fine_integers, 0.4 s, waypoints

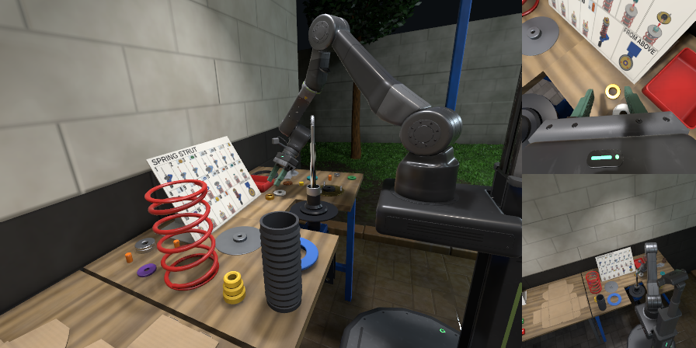R 580 -70 79, 38 49 -78, 79 -61 0, 56. Base. Camera 128 794 418, 49 -82 -30, -87 -49 -8
57980,-7041,7860,-24398,-11981,-8590,5590,0,0,0

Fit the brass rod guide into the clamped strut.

58102,-8114,7547,-23710,-11403,-9812,5590,9,-1,1
